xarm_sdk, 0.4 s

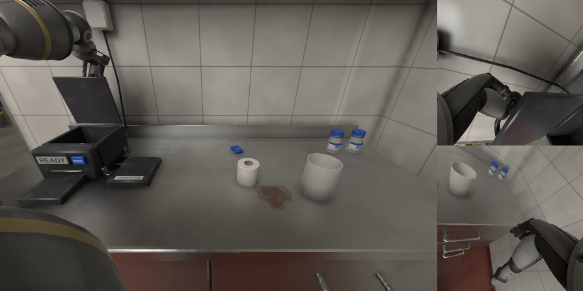R 603 -99 166, -7 0 -100, 100 0 -7, 81, tips 13 -10 103, 18 89 104, 3 90 105, -11 90 102, -24 88 86. L 469 839 255, -21 41 -89, -69 -70 -16, 0, tips 13 -34 103, 21 -41 105, 3 -47 103, -11 -49 102, -23 -42 92. Camera 304 66 342, 63 63 -45, 71 -71 0
right.set_servo_cartesian([602.9, -98.9, 165.8, -176.1, 0.0, 90.1])
right.set_gripper_position(850)
right.move_thumb(12.5, -10.4, 103.3)
right.move_index(17.8, 89.0, 104.3)
right.move_middle(3.3, 89.6, 105.3)
right.move_ring(-10.5, 89.9, 102.2)
right.move_little(-23.7, 87.8, 85.8)
left.set_servo_cartesian([469.2, 838.9, 254.8, -169.9, 25.5, -40.3])
left.set_gripper_position(0)
left.move_thumb(13.1, -34.3, 103.1)
left.move_index(20.8, -40.8, 104.9)
left.move_middle(3.4, -46.6, 103.4)
left.move_ring(-10.7, -48.7, 101.7)
left.move_little(-22.9, -42.3, 91.7)

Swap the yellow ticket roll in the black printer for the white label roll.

right.set_servo_cartesian([602.9, -100.1, 165.4, -176.0, -0.1, 90.0])
left.set_servo_cartesian([498.6, 865.1, 254.0, -170.5, 25.9, -40.9])
left.move_thumb(17.1, -53.7, 94.4)
left.move_index(16.2, -31.1, 100.3)
left.move_middle(3.5, -45.4, 103.1)
left.move_ring(-9.5, -45.7, 100.8)
left.move_little(-23.0, -42.2, 91.7)
